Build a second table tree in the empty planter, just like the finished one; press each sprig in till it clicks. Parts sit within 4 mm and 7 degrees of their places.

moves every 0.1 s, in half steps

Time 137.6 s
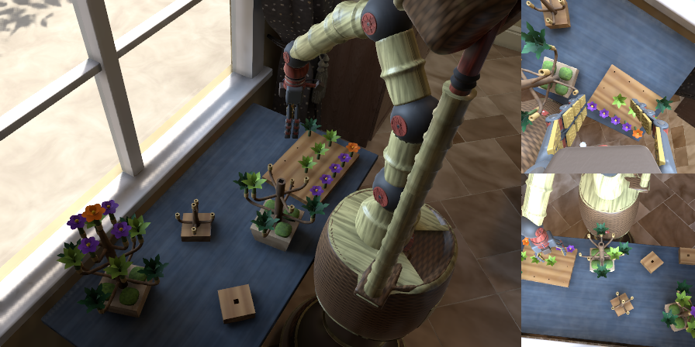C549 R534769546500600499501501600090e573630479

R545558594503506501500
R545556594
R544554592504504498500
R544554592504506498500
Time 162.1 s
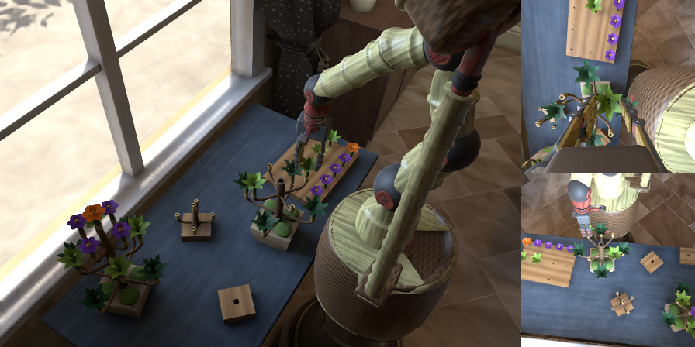C549 R544761494499600500591500459046e596619439

R502502499500500500505
hold
R503496501500500500490
hold
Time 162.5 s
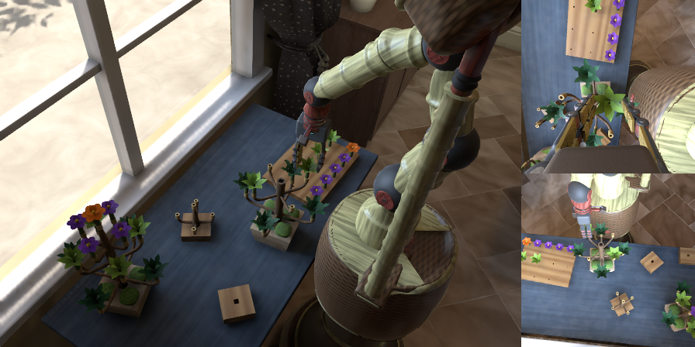C549 R544762494500600500591500459054e595619440

hold
hold
hold
hold
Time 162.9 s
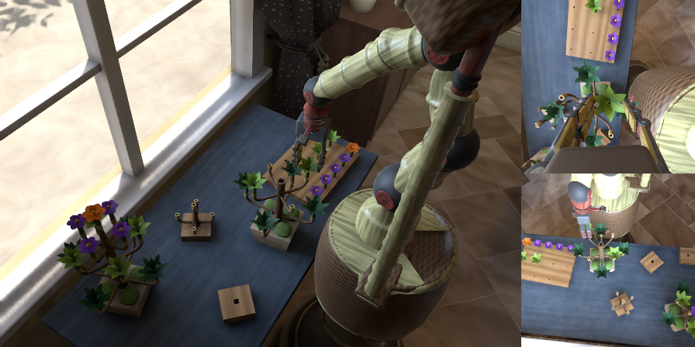C549 R544761494500600500591500459057e595619440

R510504502500500504500
R516508506497500508500
R526514508495500513500
R527516509494500516500
